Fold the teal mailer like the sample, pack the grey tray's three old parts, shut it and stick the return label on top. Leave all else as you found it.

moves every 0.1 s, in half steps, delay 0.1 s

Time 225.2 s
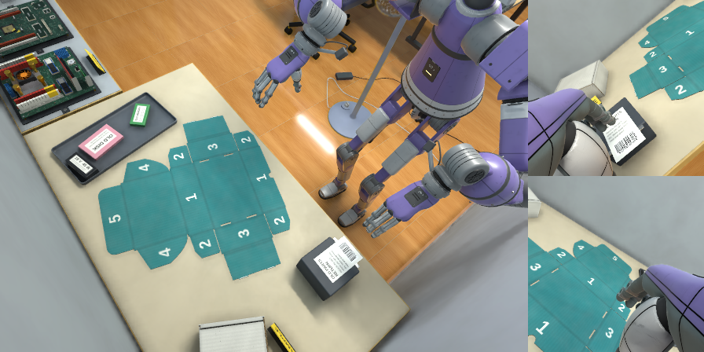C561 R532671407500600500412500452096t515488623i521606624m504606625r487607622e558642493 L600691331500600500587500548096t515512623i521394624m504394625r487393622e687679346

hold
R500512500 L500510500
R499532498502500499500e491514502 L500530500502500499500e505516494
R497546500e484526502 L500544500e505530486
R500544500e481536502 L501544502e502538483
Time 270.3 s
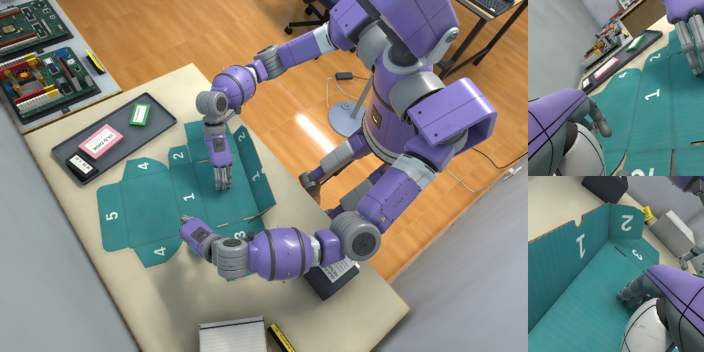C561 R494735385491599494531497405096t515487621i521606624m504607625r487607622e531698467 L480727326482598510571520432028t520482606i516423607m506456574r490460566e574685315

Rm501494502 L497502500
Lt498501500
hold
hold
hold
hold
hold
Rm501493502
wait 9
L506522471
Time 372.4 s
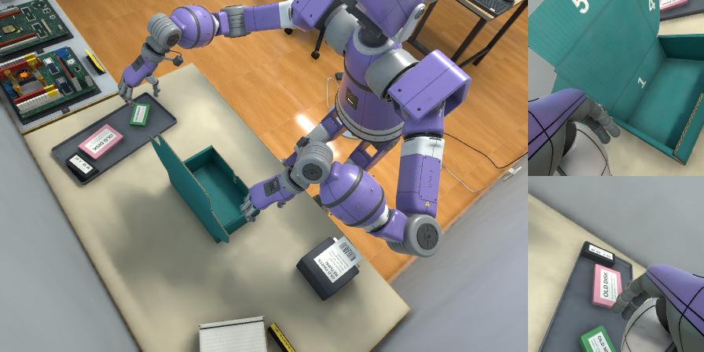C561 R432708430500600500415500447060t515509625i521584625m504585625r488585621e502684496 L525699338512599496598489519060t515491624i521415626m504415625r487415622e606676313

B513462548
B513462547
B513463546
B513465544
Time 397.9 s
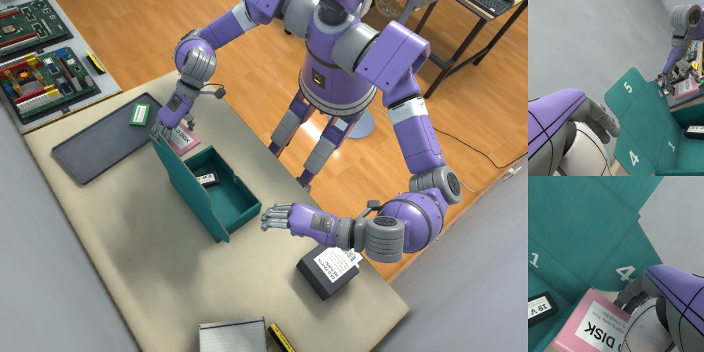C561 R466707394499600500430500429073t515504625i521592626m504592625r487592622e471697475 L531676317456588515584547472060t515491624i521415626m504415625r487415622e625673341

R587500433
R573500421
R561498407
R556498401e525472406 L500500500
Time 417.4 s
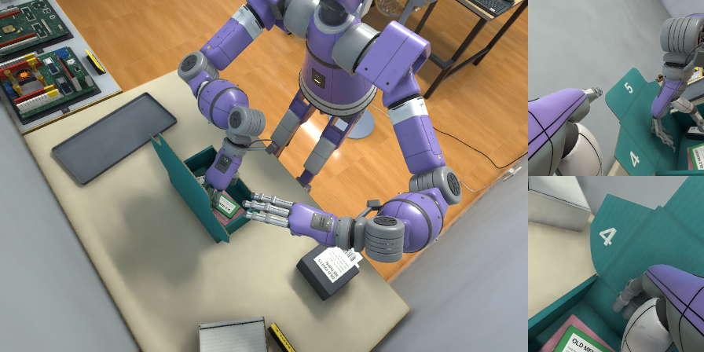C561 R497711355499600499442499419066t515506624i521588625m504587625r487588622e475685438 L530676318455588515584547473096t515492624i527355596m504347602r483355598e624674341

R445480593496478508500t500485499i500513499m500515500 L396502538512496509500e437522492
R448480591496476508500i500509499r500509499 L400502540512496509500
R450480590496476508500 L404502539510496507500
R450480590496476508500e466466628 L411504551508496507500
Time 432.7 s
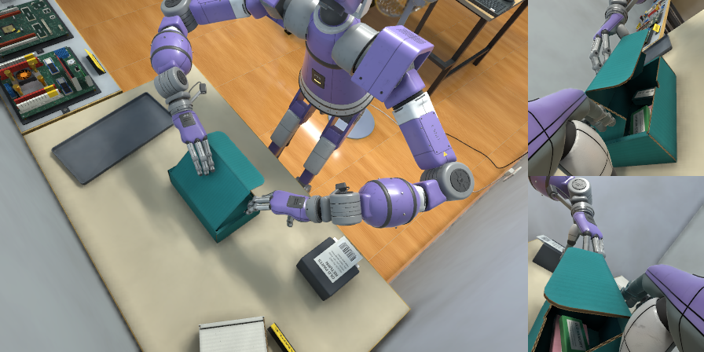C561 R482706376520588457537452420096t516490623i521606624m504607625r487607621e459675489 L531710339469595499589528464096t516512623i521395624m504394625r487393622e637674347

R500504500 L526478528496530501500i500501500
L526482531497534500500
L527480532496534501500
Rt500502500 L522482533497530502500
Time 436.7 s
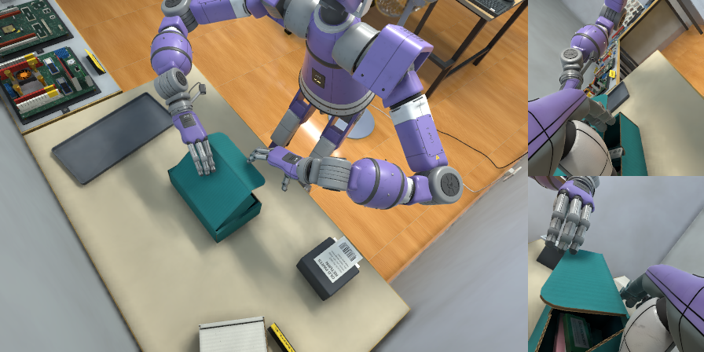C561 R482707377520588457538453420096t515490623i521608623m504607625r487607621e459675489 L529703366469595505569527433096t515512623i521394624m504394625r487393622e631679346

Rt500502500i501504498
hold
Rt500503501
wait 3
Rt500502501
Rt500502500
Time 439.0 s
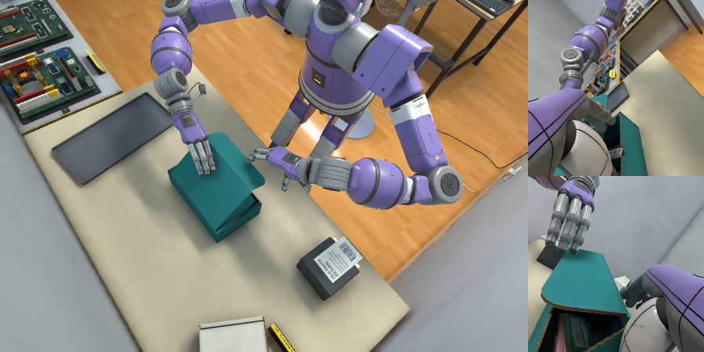C561 R482707377520588457538452420096t516491623i521608623m504607625r487607621e459675489 L529703366469595505569527433096t515512623i521394624m504394625r487393622e631679346

Ri501502498
hold
hold
hold
hold
hold
hold
hold
hold
hold
hold
hold
hold
Ri501503498
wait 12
Rt501502500 L494524495
L486546488
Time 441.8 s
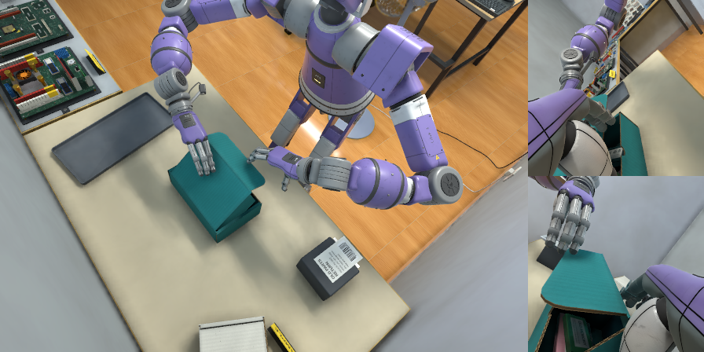C561 R482707377520588457537452420096t515490622i521608623m504607625r487607621e459675489 L529703366468595505569527433096t515512623i521394624m504394625r487393622e631679346

L481550484
R500500500t501501501 L480538483
R499500506503500500500 L481530484
R500500510507500502500 L483524488r500502501
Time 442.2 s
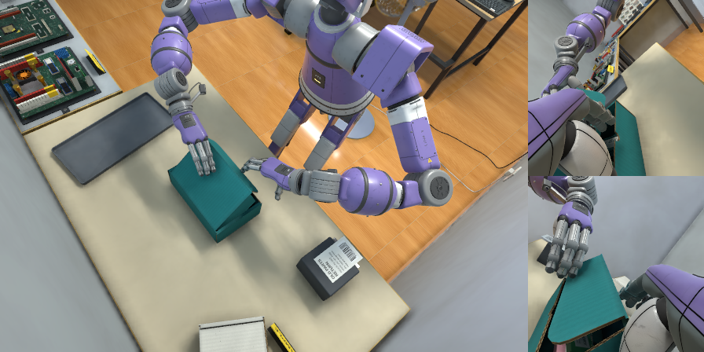C561 R482707377520588457538453420096t516490622i521608623m504607625r487607621e459675489 L525713363468595506569527433096t515512623i521394624m504394625r488392621e627684347

R507504512511500504500 L492524493
R511510512515500506500 L500528500r499503501
R513514510520500510500 L505528504e507500502
R512512509521500512500t500499500 L505522504r498503501
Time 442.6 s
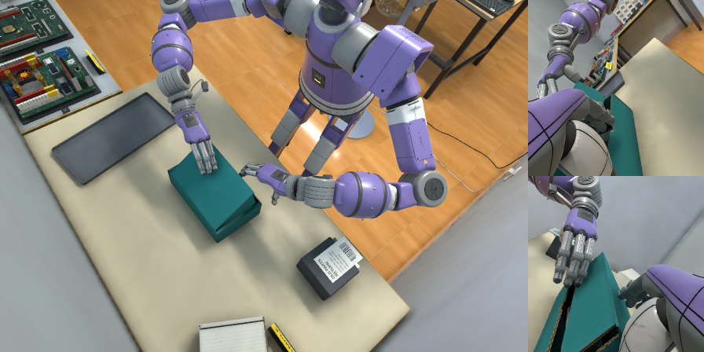C561 R484709380517592465539461416096t516491623i521609623m504607625r487607621e458673489 L524718362468595506569527433096t516512623i521394624m504394625r489392621e626687348

R506508505516500508500t499497500i501502499 L504512502500500500500
Rt499497500i501501499 Lr497501500
Rt499498500
Lr497500500
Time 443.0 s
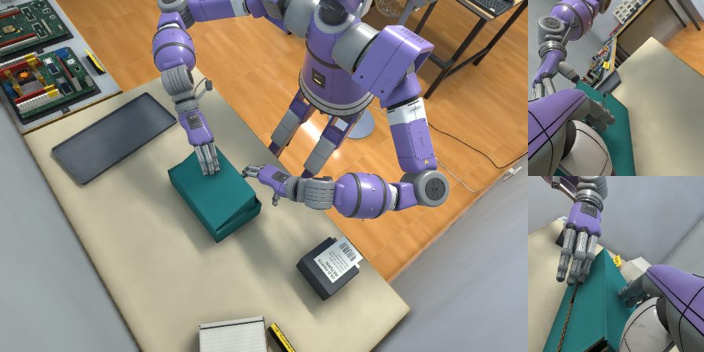C561 R485710381513596473540470413096t515488623i521609623m504607625r487607621e457671487 L524720363468595506569527432096t516512623i521394624m504394625r489395622e627686349

Ri501500499
Ri502500500 Lr497499500
hold
Ri502500500
Ri502499500 Lr497499500
Lr497498500
hold
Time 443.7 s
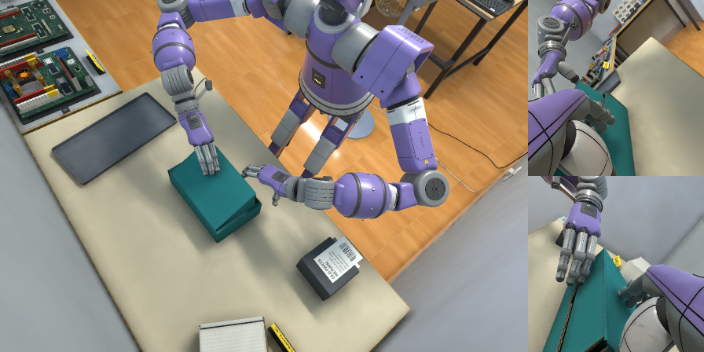C561 R485710381513596473540470413096t515488623i521609623m504607625r487607621e457671487 L525720363469595506569527432096t515512623i521394624m504394625r488394622e627686349

L499498498
hold
Lr498498499
hold
hold
hold
Lr498498499
Ri501499500
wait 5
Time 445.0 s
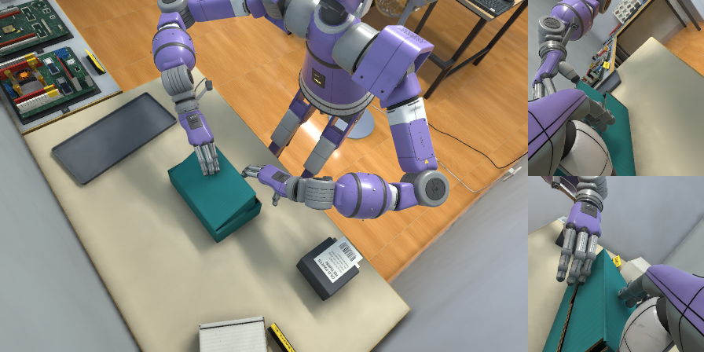C561 R485710381513596473540470413096t515488623i521608623m504607625r487607621e457671487 L525720363468595506569527432096t515512623i521394624m504394625r487393621e627686349

hold
hold
hold
Lr498498500
Ri502500500
hold
Lr499499500
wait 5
Ri501499500
Ri501499500 Lr498498499
hold
hold
hold
hold
Lr498499500
hold
hold
Ri501500499
hold
hold
hold
hold
Lr497499500
hold
hold
hold
hold
Ri500501499
Lr498499499
hold
Ri501501499
hold
hold
Lr498499500
hold
hold
Ri502501499
hold
hold
hold
Lr498499500
hold
hold
hold
Lr499499500
hold
hold
Ri501501499
Lr498499500e496512505
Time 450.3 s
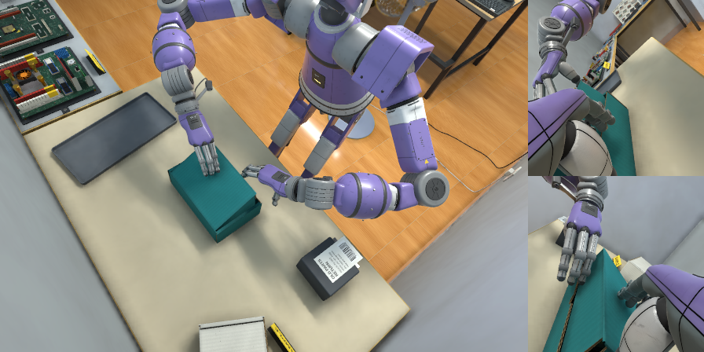C561 R485710381513596473540471413096t515488623i521608623m504607625r487607621e457671487 L524720363468595506569527433096t515512623i521394624m504394625r488393622e627686349

Le493530518
Le488546527
Le482552533
Le479554538
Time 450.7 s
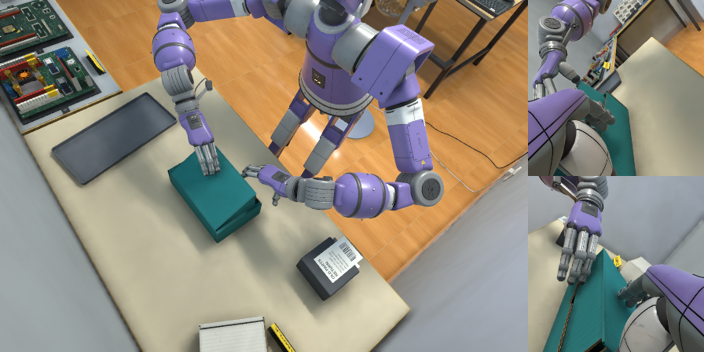C561 R485710381513596473540471413096t515488623i521608623m504607625r487607621e457671487 L525720363468595506569527433096t515512623i521394624m504394625r488393622e626692352

Le478548537
hold
hold
Lr498499499
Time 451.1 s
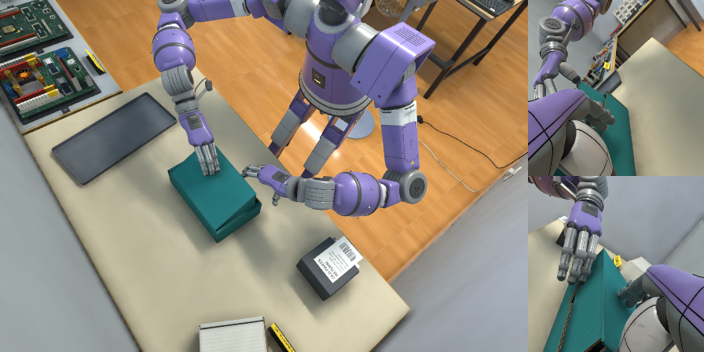C561 R485710381513596473540471413096t515488623i521608623m504607625r487607621e457671487 L525720363468595506569527433096t515512623i521394624m504394625r488393622e622701358

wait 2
L499500498
L510484493t500492502i500511502m500505500r499505500
L532454483t500486502i500516502m500511500r500511500e523478490
R502504503505498504500 L552440473501494502500t499486501i500515501m500512500r500513500e545470494
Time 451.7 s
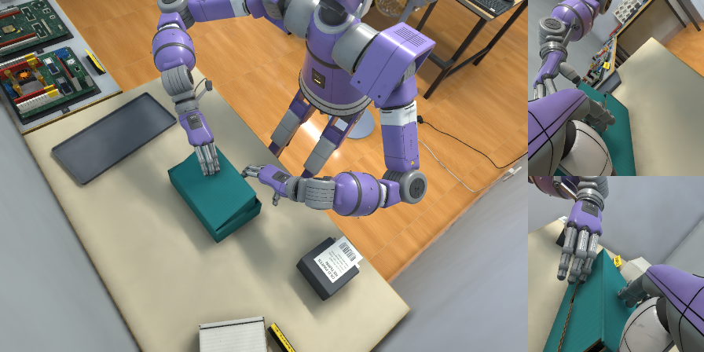C561 R485710381513596473540471413096t515488623i521608623m504607625r487607621e457671487 L525719362468595506569527433096t516511623i521397624m504395625r487394621e623700358

R508512504516498508500i500502499 L560456470503480508500i500511500m500512500r500513500
R511516504527498512500 L560476467506470511500t500496500i500511500m500512500r500513500
R511516504534500515500e492480449 L558484461506466511500i500512500m500512500r500513500
R508516501532500516500 L557484453507464512500t500499498i500512500m500512500r500512500
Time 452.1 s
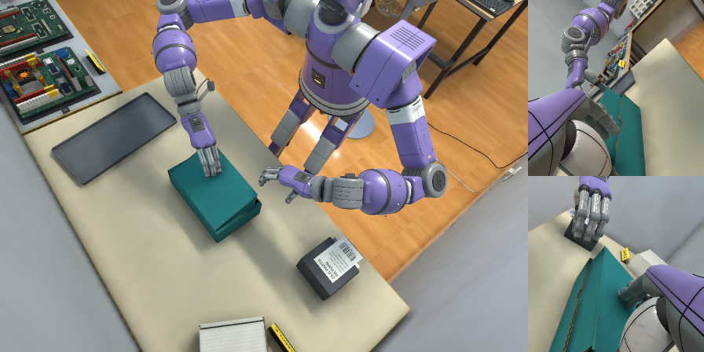C561 R486712382508598483542481411096t515488623i521608623m504607625r487607621e456670483 L537709356463593503575532442067t515495626i521415626m504411625r487411621e637694360

R506514498525500514500m501499500 L558482447507464512500t500493499i500512500m500512500r500512500
R503510498517500510500i501502499 L559482449504466512500t500489500i500511500m500512500r500512500
R500510500i500501500 L560484450504466512500t500488500i500506500m500512500r500510500
R501508502i499500500m501497501 L563484453507466512500t500488500i500504500m500505500r500505500
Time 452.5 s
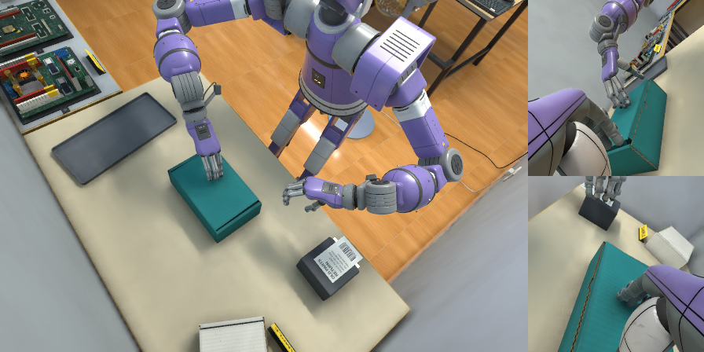C561 R487715383499600502543502410096t515488623i521606624m504608625r487607621e455667474 L549705345455589497584541465046t515490624i521431626m504426625r487427621e650693372

L564484455506466511500t500489500i500501500m500504500r500503500
R500494500 L564484459504466512500t500498500i500502500
R500470500m501496501 L567484463504464512500t501487497i500509498m500506499
R489456508502498499500 L565484467506466511500t500496500i500500499m500501500
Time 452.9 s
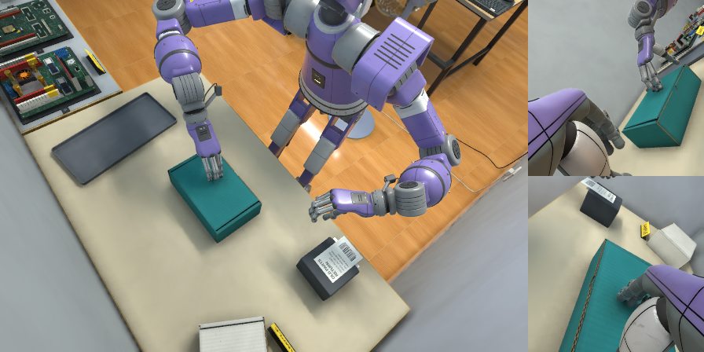C561 R487715383498600503543503410096t515488623i521606624m504607625r487607621e455667474 L563702335448585488586550489029t515477625i521434626m504433625r487433621e655697386

R462464526503496500500i501500500m500501500 L565482467507466512500t500491499i500503499m500502500
R438478541504494502500 L564482469505466514500t499501501i500495501m500498500
R432482546504492502500 L563484471504466512500m500498500
R446486538504494502500 L561484472506466511500
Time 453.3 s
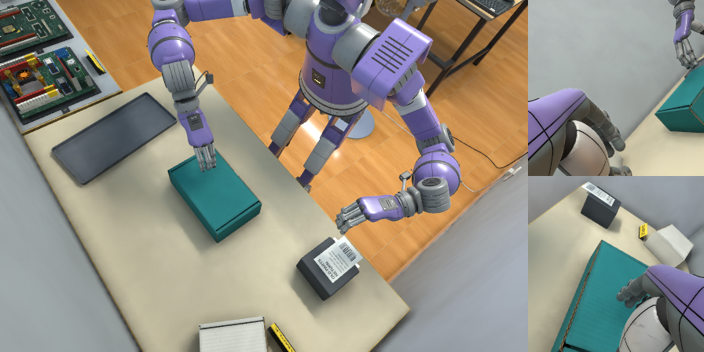C561 R480708388498600504545505411096t515488623i521606624m505606626r487607621e454663479 L577698327445580478580558513018t515470624i521437625m504436625r487433621e656700397

R472492519m499500500 L561484472507464512500
L554482482505464514500
L540482503504466512500
L524486515504472509500
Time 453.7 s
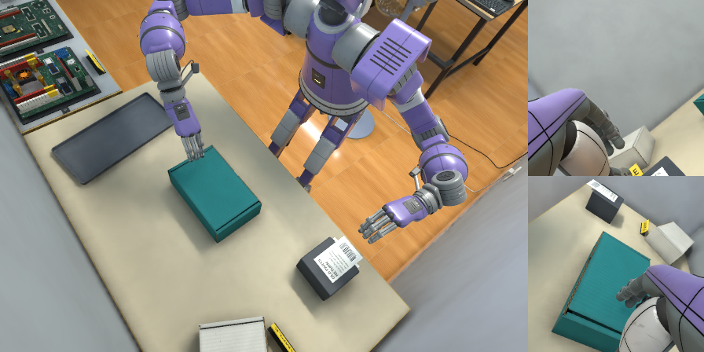C561 R472706393497600506547507412096t515488623i521606624m504606626r487607621e454661483 L589694321445576467568564534023t515472624i521434625m504434625r487433621e655702407

L511492512502486506500
L502498503
L499500498500500500500
hold
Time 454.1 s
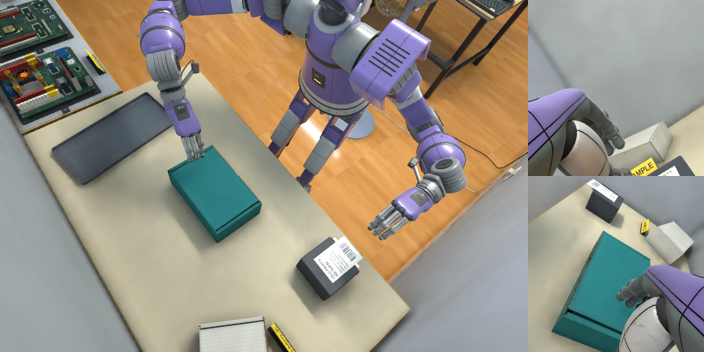C561 R472706393497600506547507412096t515488623i521606624m504606626r487607621e454661483 L593692323446574461560567544023t515472624i521434625m504434625r487434621e654703414

hold
L497538500497500502500
L496576498495500506500
L498590497494500509500
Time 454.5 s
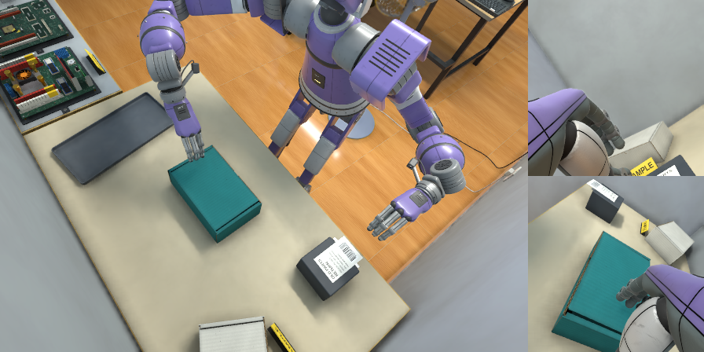C561 R473706393497600506547507412096t515488623i521606624m504606626r487607621e454661483 L592694323446574460560567543023t515472624i521434625m504434625r487433621e653705415

L495588496494500509500
L487586492495500506500
L478576484496500505500e474516499
L472546479e495504486
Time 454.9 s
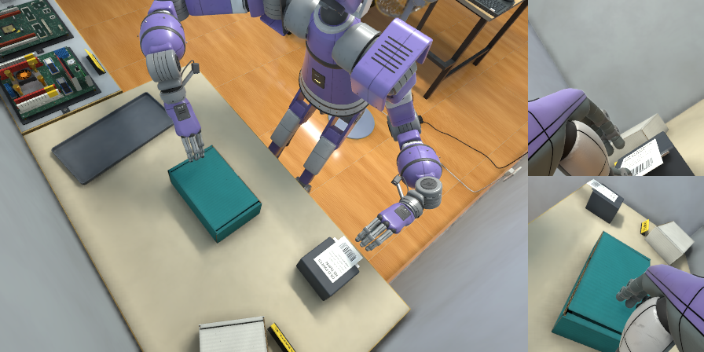C561 R473706393497600506547507412096t515488623i521606624m504606626r487607621e454661483 L591713322441568457555573540023t515472624i521434625m504434625r487434621e641713421

L472516479e500502477
L477500482e497504480
L482500486e498504484
L490500493
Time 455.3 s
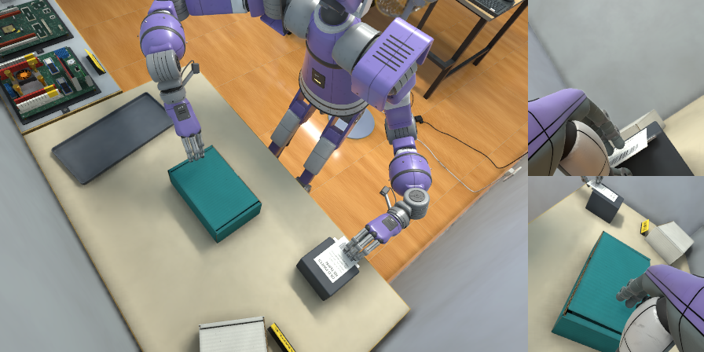C561 R473706393497600506547507412096t515488623i521606624m504606626r487607621e454661483 L585719318440567457554574540023t515472624i521434625m504434625r487434621e640714417

L496500498
hold
hold
Lt500495500i500505500m500505500r500504500
hold
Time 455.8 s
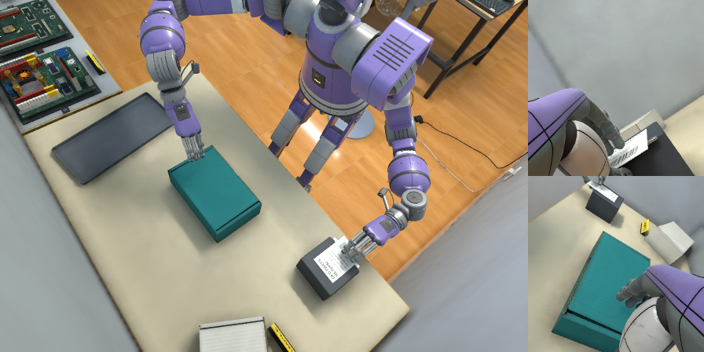C561 R473706393497600506547507412096t515488623i521606624m504606626r487607621e454661483 L583719317440568457554574540023t515472624i521434625m504434625r487434621e639714416

Li500505500m500505500r500504500
Lt500496500i500505500m500505500r500504500
Lt500496500i500505500m500505500r500504500
Li500506500m500505500r500505500
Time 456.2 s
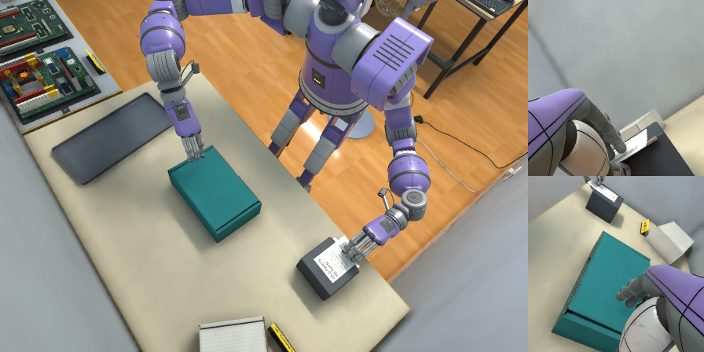C561 R473706393497600506547507412096t515488623i521606624m504606626r487607621e454661483 L583719317440568457554574540010t515466624i521441626m504441625r487439621e639714416

Lt500496500i500506500m500505500r500505500
Lt500499500i500502500m500501500r500506500
Lt501494498i499504498m500502498r500506500
hold
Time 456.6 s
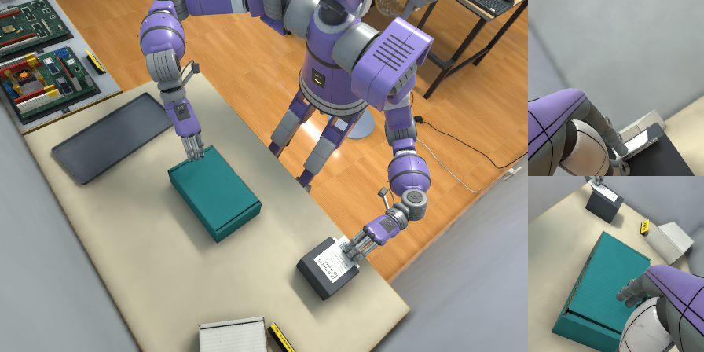C561 R473706393497600506547507412096t515488623i521606624m504606626r487607621e454661483 L583719317440567457554574540005t515464625i521444626m504443626r487446622e639714416

L500500500t501493498i500507498m500504499r500501500
L501500502r501503499
L503500500
L504498502500500500500t501495499i499507498m500503499
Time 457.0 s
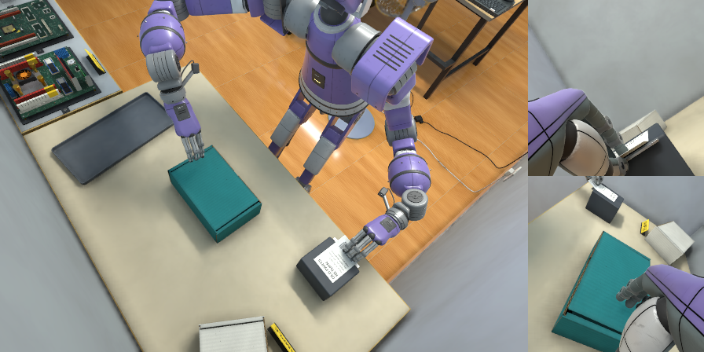C561 R472706393497600506547507412096t515488623i521606624m504606626r487607621e454661483 L583718317440567457554574540001t515460623i522445626m504445625r487447622e640714416

Lt500494498i499507497
L505496504t500492498i499508497m500504498r500503498
Lt501491497i499509497m501504498
Lt501490497i499509497m501504498
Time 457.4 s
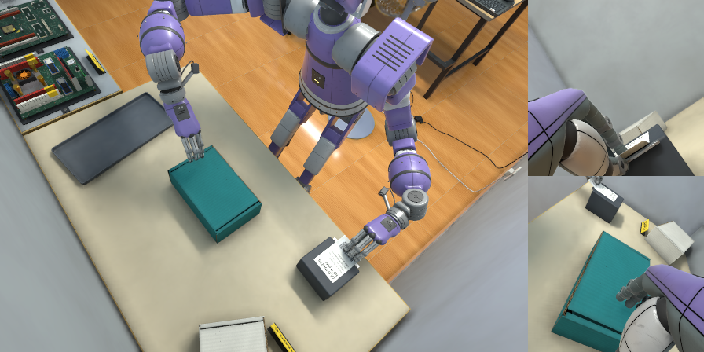C561 R472706393497600506547507412096t515488623i521606624m504606626r487607621e454661483 L584718317440567457554574539000t515460624i521446626m504446625r488448621e640714416

Lt501489496i499509496m501504498
hold
L508494504t501489496i499510496
L514484509
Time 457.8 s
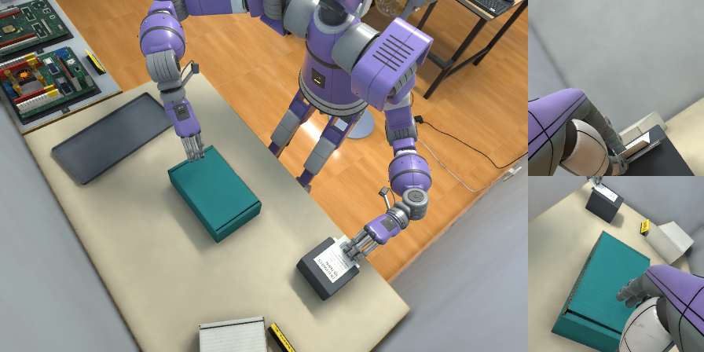C561 R472706393497600506547507412096t515488623i521606624m504606626r487607621e454661483 L584718317440567457554574539000t515459624i521447625m505446625r487448621e640714416

L521464514i500509497
L520444517
L521424514r500499501
L520408513
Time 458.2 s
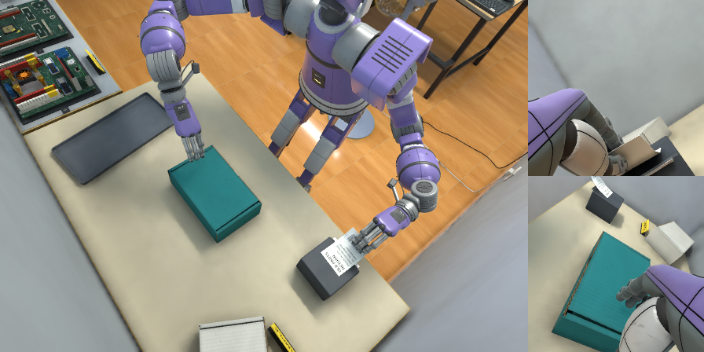C561 R473706393497600506547507412096t515488623i521606624m504606626r487607621e454661483 L588708320440567457554574540000t515459623i521448625m505447624r488450620e644711418

L506406508500508500500
L480422497500522500500
L452452499500532500500
L427480512500536500500r500501500
